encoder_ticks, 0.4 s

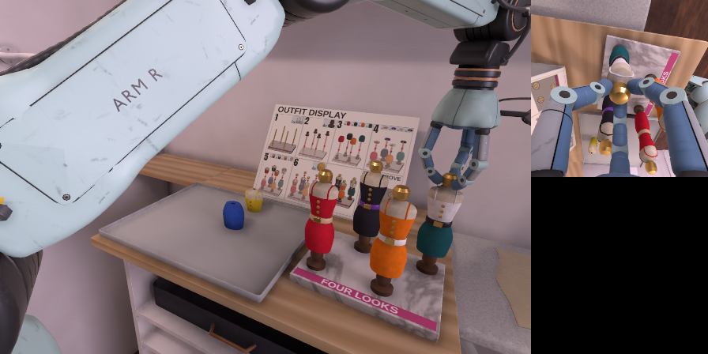R joints 54 42 53 4 82 168, 378 -503 210, -1 0 -100, -74 68 1, 19, tips 0 -18 146, 16 10 147, -13 9 146. Torso joints 303. Base. Camera -143 -244 385, 93 11 -36, 13 -99 3
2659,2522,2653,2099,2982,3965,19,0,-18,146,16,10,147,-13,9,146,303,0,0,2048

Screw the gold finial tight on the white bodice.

2658,2521,2653,2098,2982,3967,23,0,-21,147,18,11,147,-16,10,146,303,0,0,2048
